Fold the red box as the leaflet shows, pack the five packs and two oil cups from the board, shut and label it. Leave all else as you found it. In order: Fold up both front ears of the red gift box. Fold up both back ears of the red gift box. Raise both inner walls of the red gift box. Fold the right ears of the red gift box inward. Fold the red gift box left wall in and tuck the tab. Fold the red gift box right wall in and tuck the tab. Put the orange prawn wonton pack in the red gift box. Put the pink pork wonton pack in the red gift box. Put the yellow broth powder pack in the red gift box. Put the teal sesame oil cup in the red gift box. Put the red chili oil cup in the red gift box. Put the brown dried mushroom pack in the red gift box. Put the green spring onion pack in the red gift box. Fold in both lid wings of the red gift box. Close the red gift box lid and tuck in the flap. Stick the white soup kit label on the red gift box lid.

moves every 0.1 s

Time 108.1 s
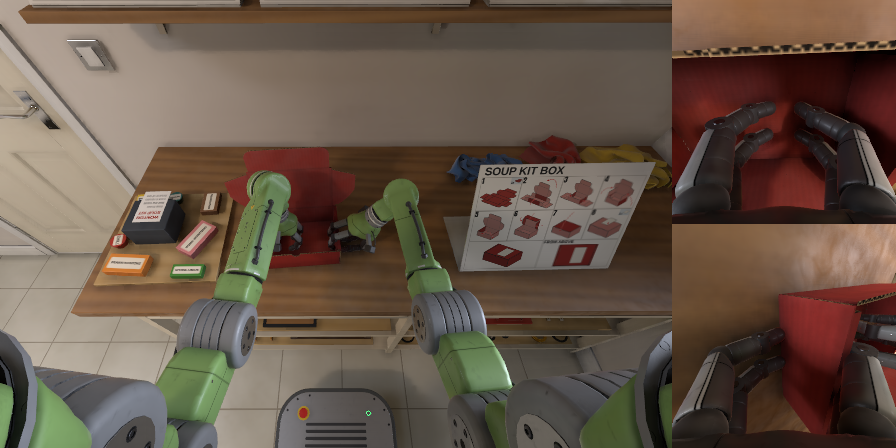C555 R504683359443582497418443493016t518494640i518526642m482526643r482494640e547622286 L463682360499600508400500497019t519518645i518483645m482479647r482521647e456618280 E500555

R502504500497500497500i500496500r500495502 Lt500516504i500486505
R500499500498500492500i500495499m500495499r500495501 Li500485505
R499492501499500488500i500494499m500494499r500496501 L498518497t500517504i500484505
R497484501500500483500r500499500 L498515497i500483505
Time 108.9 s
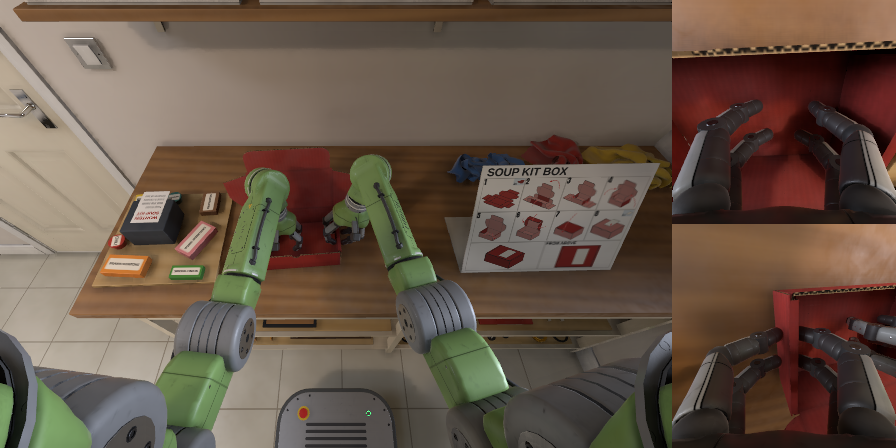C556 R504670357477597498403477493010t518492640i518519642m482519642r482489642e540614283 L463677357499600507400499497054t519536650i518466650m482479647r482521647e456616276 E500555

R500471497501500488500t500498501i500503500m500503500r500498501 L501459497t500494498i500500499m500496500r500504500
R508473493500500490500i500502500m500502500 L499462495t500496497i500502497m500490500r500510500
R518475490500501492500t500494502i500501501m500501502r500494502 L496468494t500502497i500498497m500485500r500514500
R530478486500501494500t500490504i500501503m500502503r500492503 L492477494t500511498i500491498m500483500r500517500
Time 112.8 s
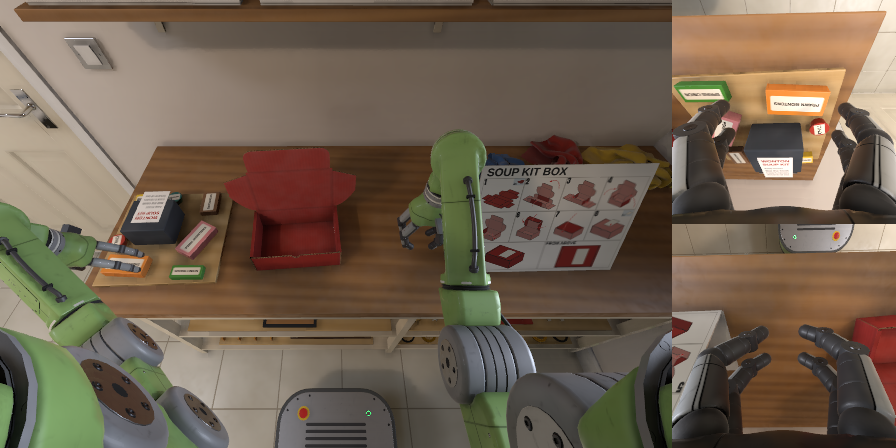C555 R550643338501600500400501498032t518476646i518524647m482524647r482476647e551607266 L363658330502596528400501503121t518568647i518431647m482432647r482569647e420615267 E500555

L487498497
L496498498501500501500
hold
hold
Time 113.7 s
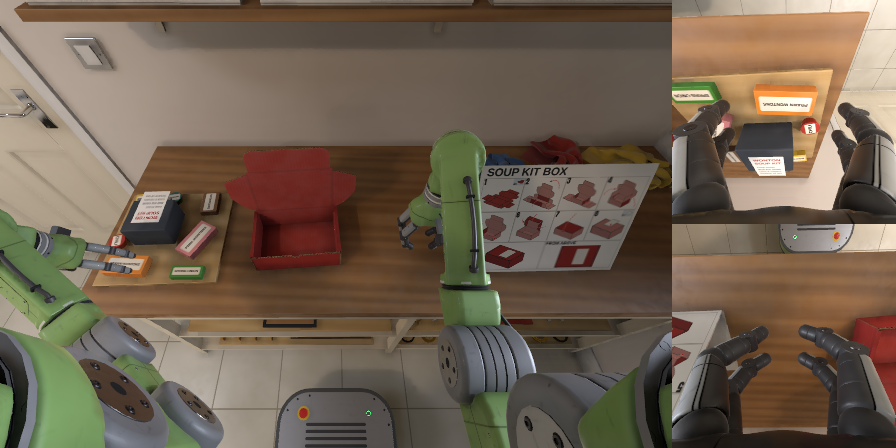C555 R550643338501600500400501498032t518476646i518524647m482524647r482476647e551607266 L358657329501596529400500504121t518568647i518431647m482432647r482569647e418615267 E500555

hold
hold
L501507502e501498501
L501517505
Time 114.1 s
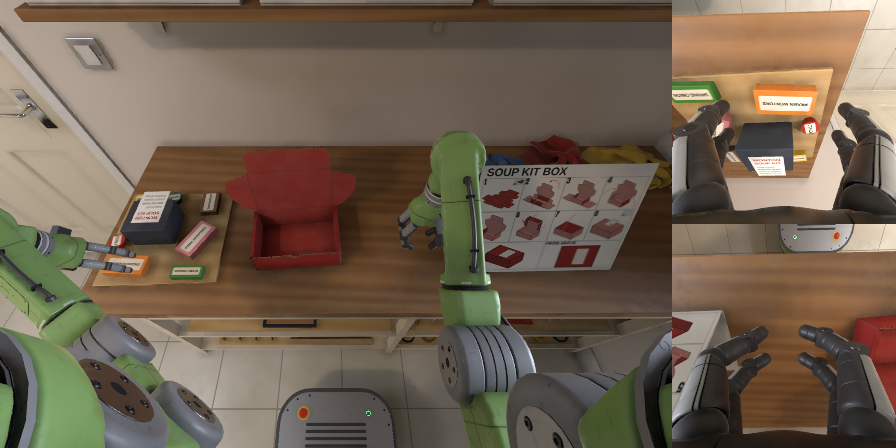C555 R550644338501600500400501498032t518476646i518524647m482524647r482476647e551607266 L358659330501596529400500504121t518568647i518431647m482432647r482569647e418615267 E500555

L502527508
L502533510
L502533510
L501529509
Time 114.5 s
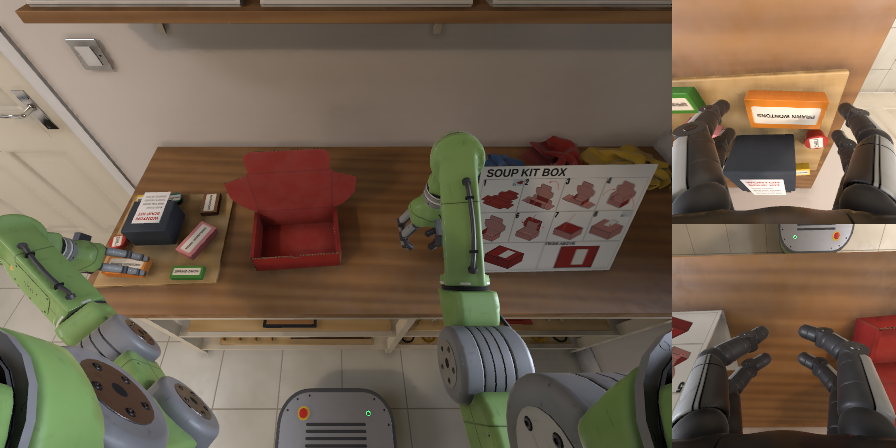C555 R550644338501600500400501498032t518476646i518524647m482524647r482476647e551608266 L358672334502596529400501504121t518568647i518431647m482432647r482569647e418618269 E500555

L501521506
L501513503
hold
hold
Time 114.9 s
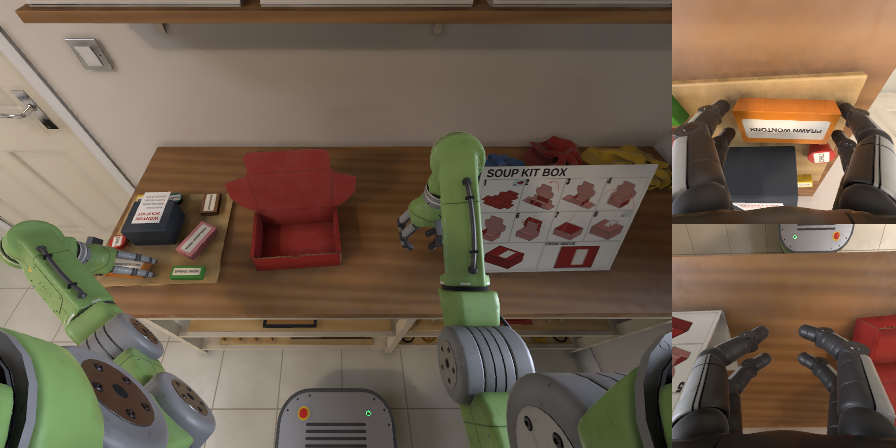C555 R550644338501600500400501498032t518476646i518524647m482524647r482476647e551607266 L358678336502596529400501504121t518568647i518431647m482432647r482569647e418620270 E500555

L501499499
L501499499500500501500t500497500i500503500m500503500r500497500
Lt500492500i500508500m500509500r500492500
Li500502500m500502500r500498500
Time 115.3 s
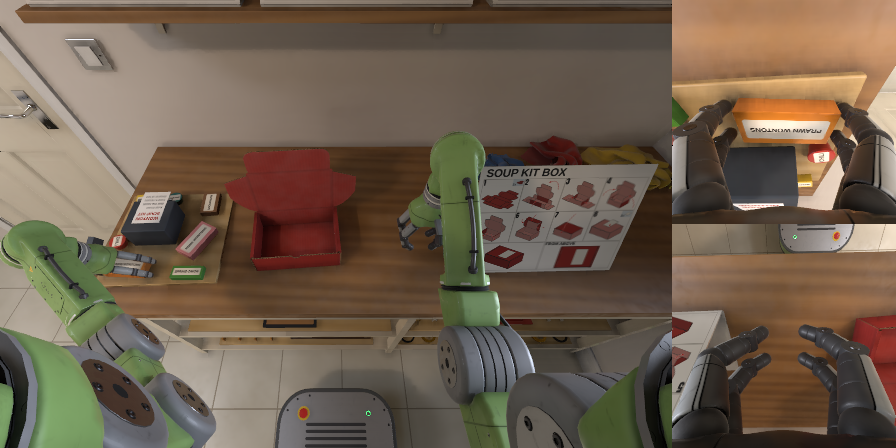C555 R550644338501600500400501498032t518476646i518524647m482524647r482476647e551607266 L358678336501596529400500504117t518566647i518433647m482434647r482566647e418620269 E500555

Lt500496501i500506502m500506502r500493502
Lt500491502i500515503m500515503r500485503
Lt500486502i500524502m500524502r500477502
Li500521501m500521501
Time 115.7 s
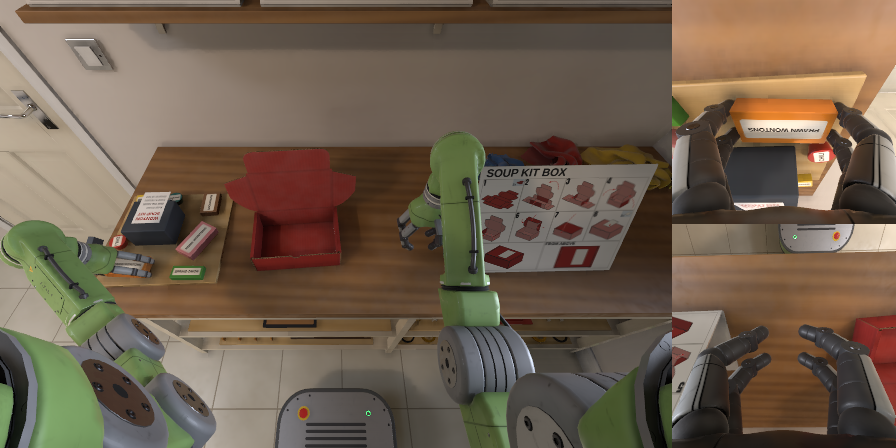C555 R550644338501600500400501498032t518476646i518524647m482524647r482476647e551607266 L358678336501596529400500504105t518560648i518439648m482440648r482560648e418620269 E500555

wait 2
Li500520502m500520502
hold
L501498499
L501494498
L501487495
L501474491
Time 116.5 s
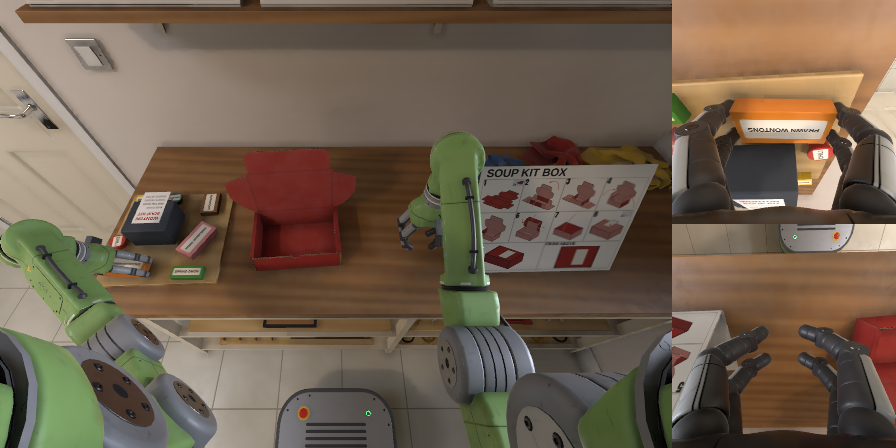C555 R550644338501600500400501498032t518476646i518524647m482524647r482476647e551607266 L358677336501596529400500504105t518560648i518439648m482439648r482560648e418620269 E500555

L504463489
L515460491
L529465496
L546477503500499499500
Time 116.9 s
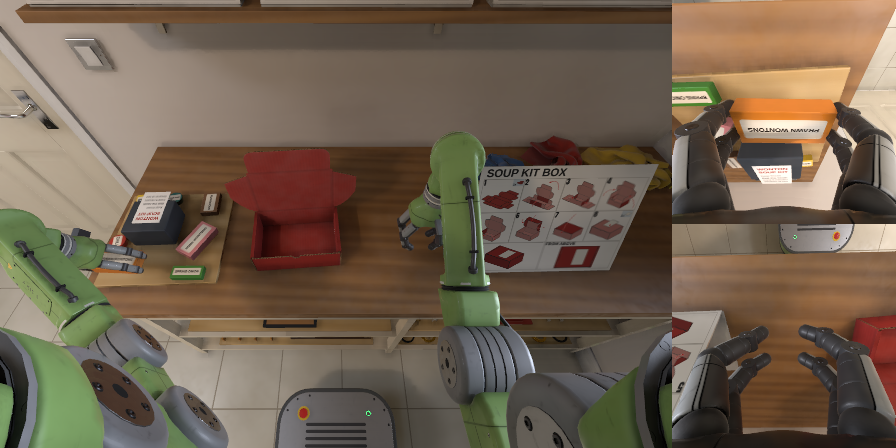C555 R550644338501600500400501498032t518476646i518524647m482524647r482476647e551607266 L364662332500596529400499503105t518560648i518439648m482439648r482560648e423617266 E500555

L559487510500498499500
L567495513500498499500
L568496514500498499500
L569497513500498499500
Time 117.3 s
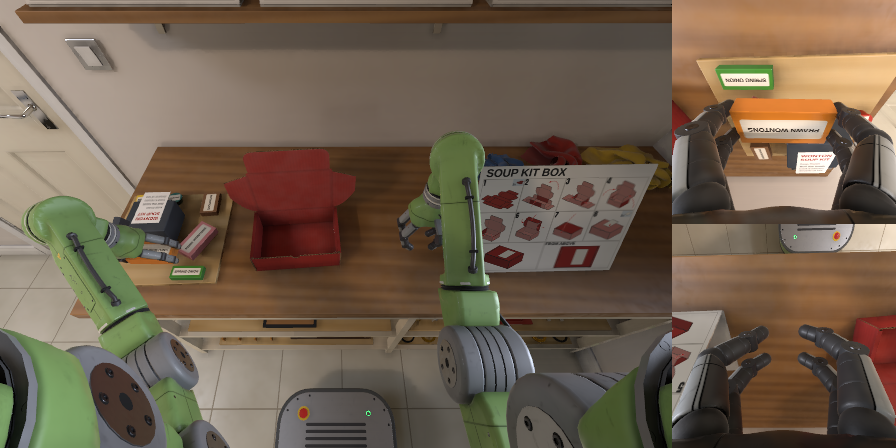C555 R550644338501600500400501498032t518476646i518524647m482524647r482476647e551607266 L388659337499596529400499500105t518560648i518439648m482439648r482560648e436619261 E500555

L569496514
L569497514500499499500
L569498514500498499500
L569499513500498499500
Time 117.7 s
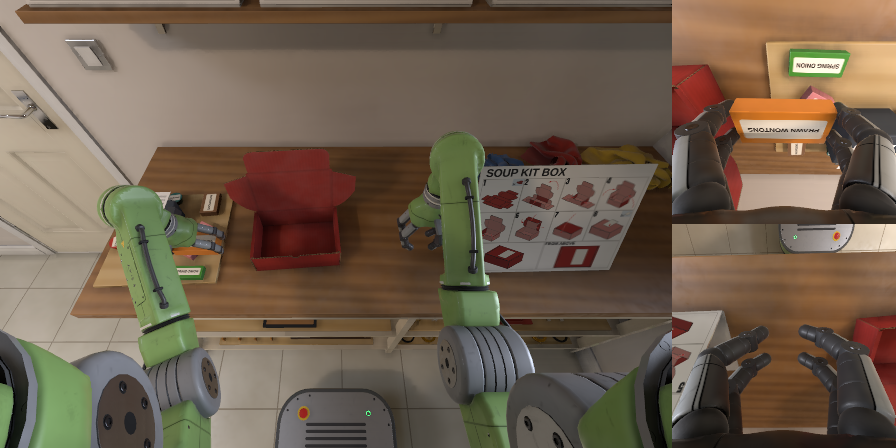C555 R550644338501600500400501498032t518476646i518524647m482524647r482476647e551607266 L412658343498596529400499498105t518560648i518439648m482439648r482560648e446619257 E500555

L569499513
L568499513500499499500
L569499512500498499500
L569499512
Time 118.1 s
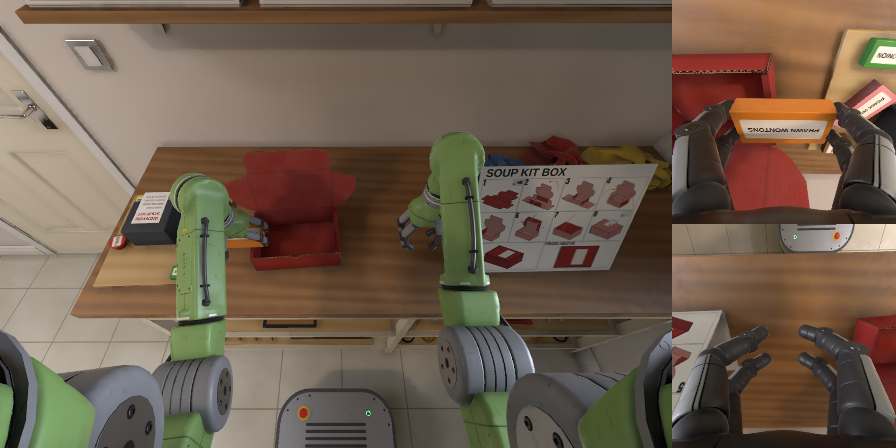C555 R550644338501600500400501498032t518476646i518524647m482524647r482476647e551607266 L439658348497596529400499495105t518560648i518439648m482439648r482560648e451619257 E500555

L568499512501499499500
L565500512501499499500
L561500511500499499500
L548499508500499499500
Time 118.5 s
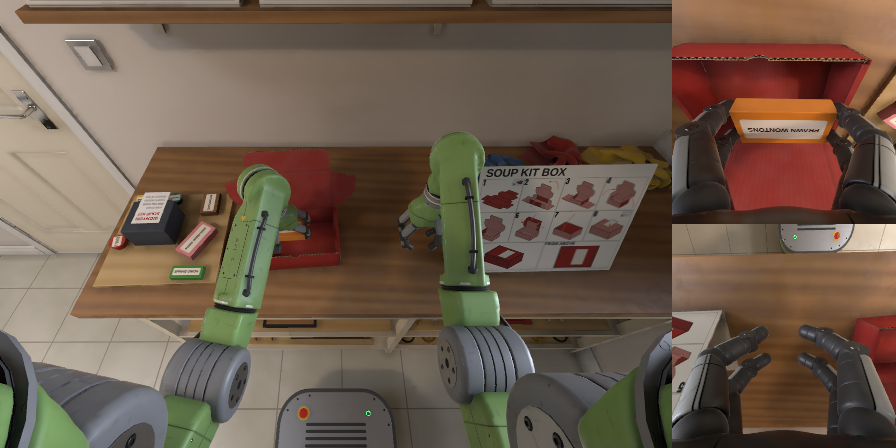C555 R550644338501600500400501498032t518476646i518524647m482524647r482476647e551608266 L466658354496596529400498493105t518560648i518439648m482439648r482560648e456617263 E500555

L532499504
L515499501
hold
hold
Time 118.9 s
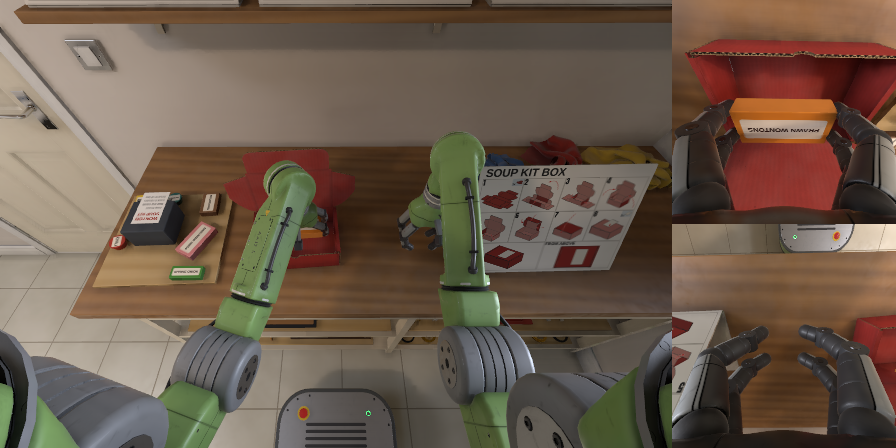C555 R550644338500600500400500498032t518476646i518524647m482524647r482476647e550607265 L478658356497596529400499492105t518560648i518439648m482439648r482560648e459616265 E500555

L499499499
L500499500500500499500
hold
L500502502
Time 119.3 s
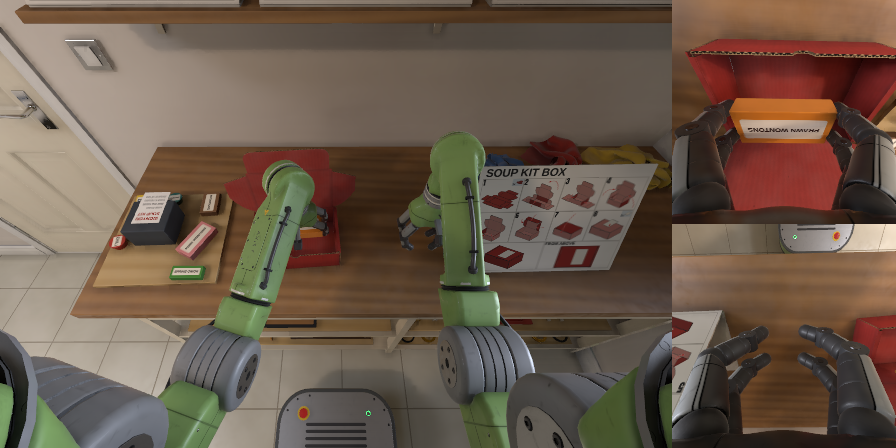C555 R550644338501600500400501498032t518476646i518524647m482524647r482476647e551607266 L478658356497596529400500492105t518560648i518439648m482439648r482560648e459616265 E500555

L500508505
L500516510
L499524515
L499528517
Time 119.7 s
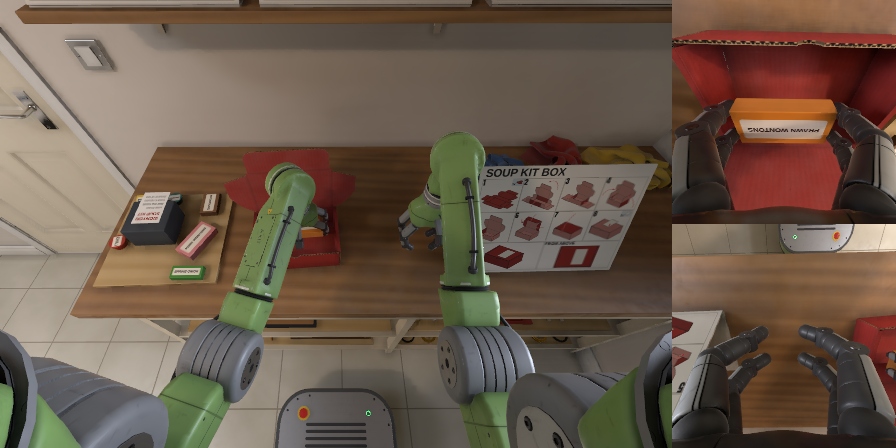C555 R550644338501600500400501498032t518476646i518524647m482524647r482476647e551608266 L478665360498596529400500492105t518560648i518439648m482439648r482560648e459617269 E500555

L499530515
L499529511
L499526508
L499520505e501501504
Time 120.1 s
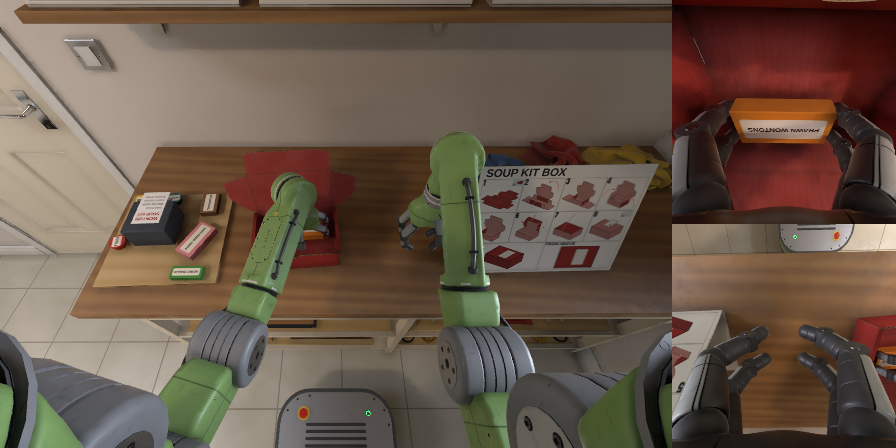C556 R550644338501600500400501498032t518476646i518524647m482524647r482476647e551607265 L477677366498596528400500492105t518560648i518439648m482439648r482560648e460620273 E500555

Re500498501 L499514503e500500503
L499507501t500494501i500510502m500511502r500490502
Lt500499500i500500501m500500501r500500501
L500500499t500501500i500499500m500499500r500501500
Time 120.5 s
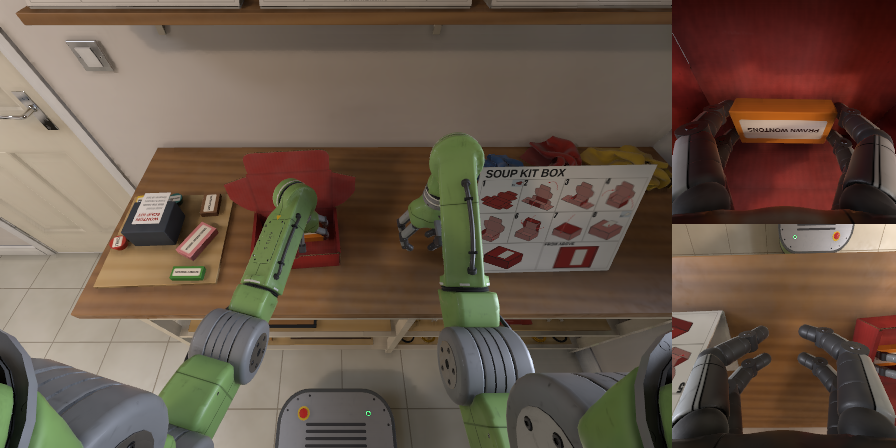C555 R550645338501600500400501498032t518476646i518524647m482524647r482476647e551608265 L477681367497596529400500492106t518560648i518438648m482439648r482560648e460621274 E500555

Lt500502500i500499500m500499500r500501500
Lt500502500i500499500m500499500r500502500
Lt500502500i500498500m500498500r500502500
Lt500502500i500497500r500502500
Lr500499500
Lr500499500
Lt500502500r500501500
Li500500499m500499499r500503499
Lt500502499m500498499
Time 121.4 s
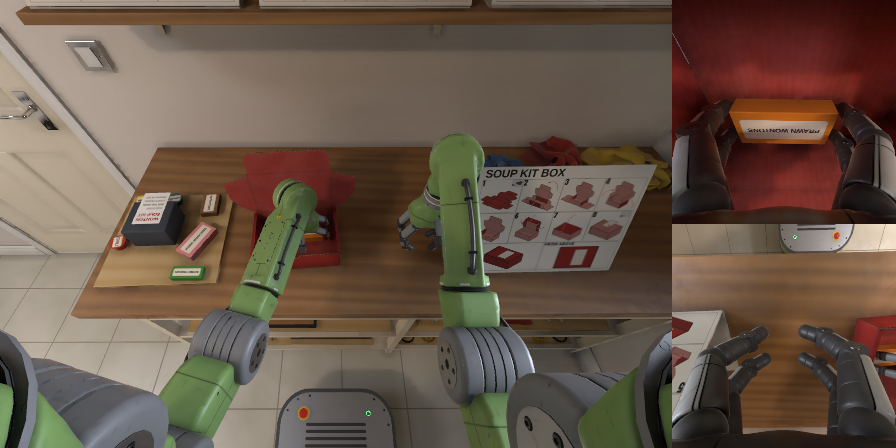C555 R550645338500600500400500498032t518476646i518524647m482524647r482476647e551608265 L477681367498596529400500492116t518566647i518434647m482435647r482565648e460621274 E500555

Lr500502499
Li500499500
Li500499500
L499499498
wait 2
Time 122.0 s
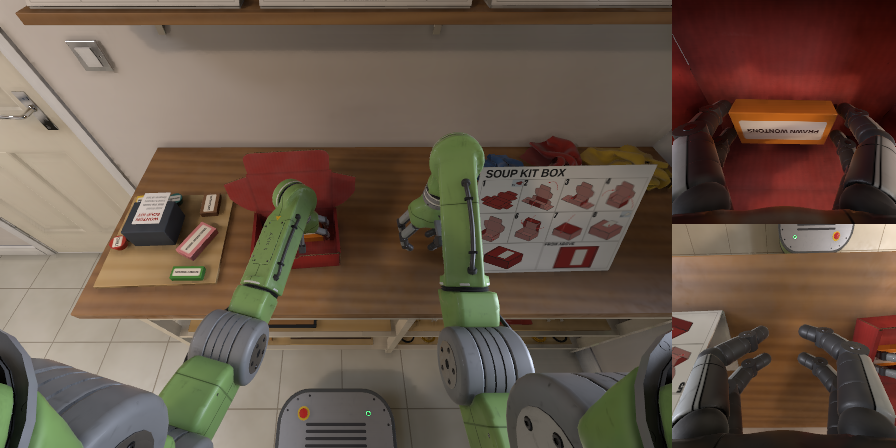C555 R550645338500600500400500498032t518476646i518524647m482524647r482476647e551608265 L477681367498596529400500492118t518567646i518433647m482434647r482566647e460621273 E500555

hold
L500494498
L500488496
L500479493
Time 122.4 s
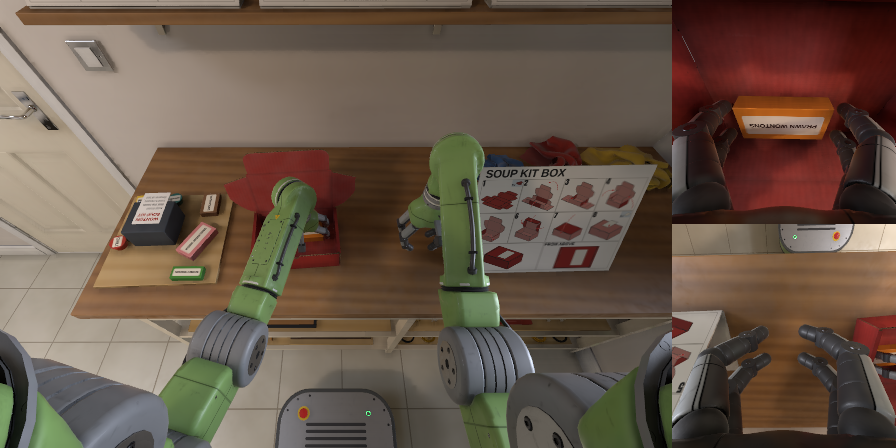C555 R550645338500600500400500498032t518476646i518524647m482524647r482476647e551608265 L477679366498596529400500492118t518567646i518433647m482434647r482566647e460621273 E500555

L500472489
L501467486
L500467484
L496469482499498500500
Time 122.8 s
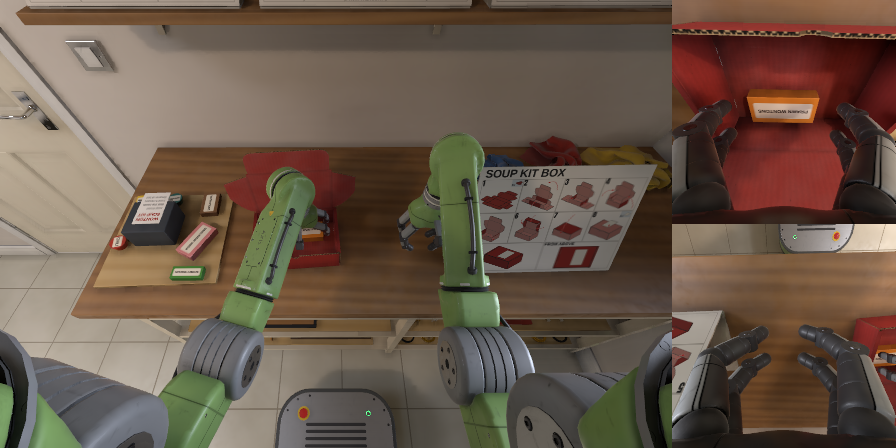C555 R550645338500600500400500498032t518476646i518524647m482524647r482476647e551608265 L477665361498595530400500492118t518567646i518433647m482434647r482566647e459618269 E500555

L490474481499495500500t500501500i500498500m500498500r500502500
L475482482497490499500
L459488484495485497500t500501500i500499500
L445494486494481496500
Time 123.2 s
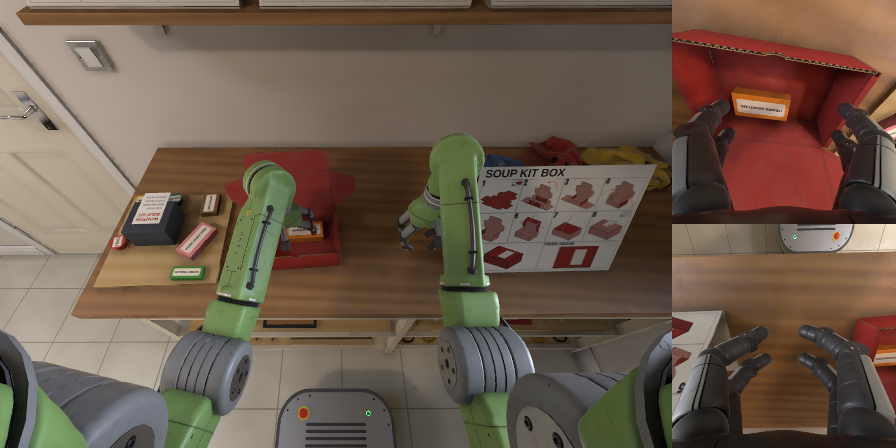C555 R550645338500600500400500498032t518476646i518524647m482524647r482476647e550608266 L468659354496596526402502479121t518568646i518431647m482431647r482568647e456615264 E500555

L437498488494478496500
L434500489493476497500
L433500489493476497500
L434499489494476497500
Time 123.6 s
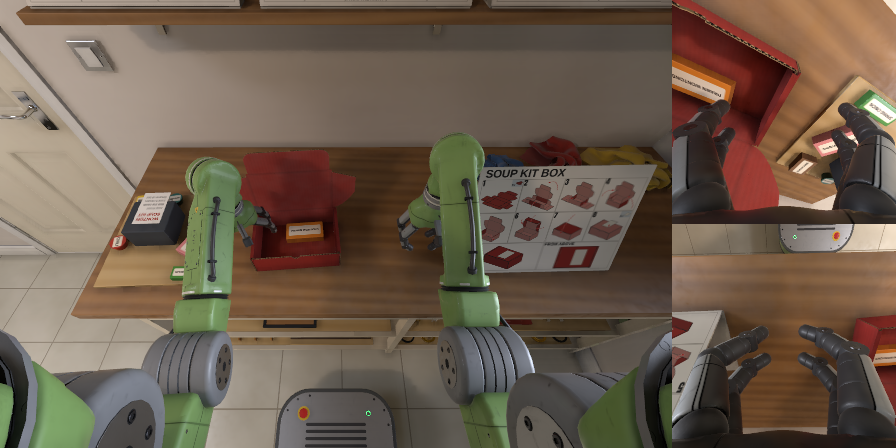C555 R550645338500600500400500498032t518476646i518524647m482524647r482476647e551608266 L442659350495599516414504449121t518569646i518431647m482431647r482569647e451612264 E500555

L435499490494476497500
L436499496494476497500
L439499506494477497500
L444499518494479497500
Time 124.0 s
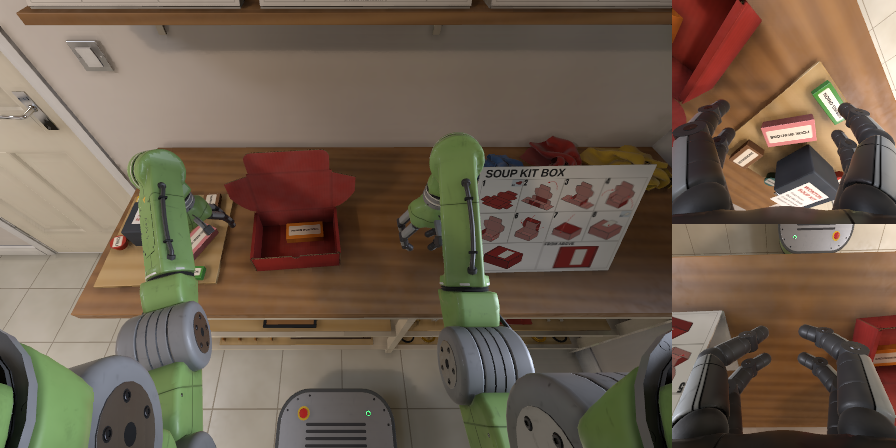C555 R550645339500600500400500498032t518476646i518524647m482524647r482476647e551608266 L414659349498600505438503421121t518569646i518431647m482431647r482569647e442608272 E500555

L451499527495482498500
L464499526497486499500
L477498519499490499500
L490498508500495500500
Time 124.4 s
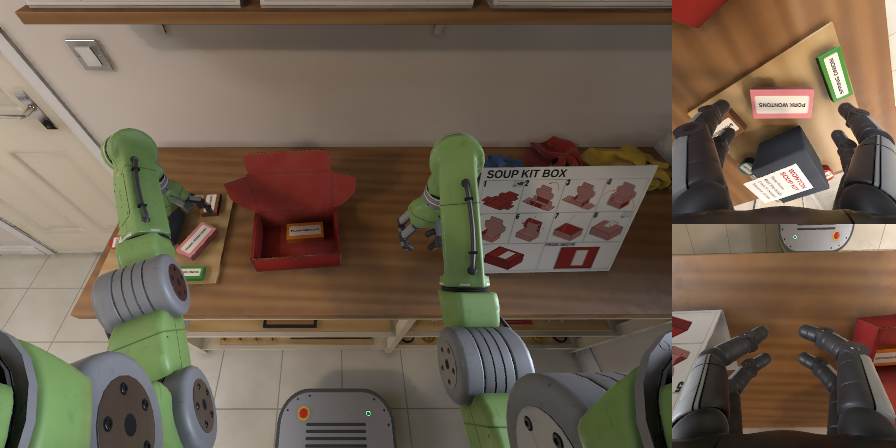C556 R550645338501600500400501498032t518476646i518524647m482524647r482476647e551608265 L400659357501600500454500411121t518569646i518431647m482431647r482569647e433601286 E500555

L498498502
L501498499
hold
hold
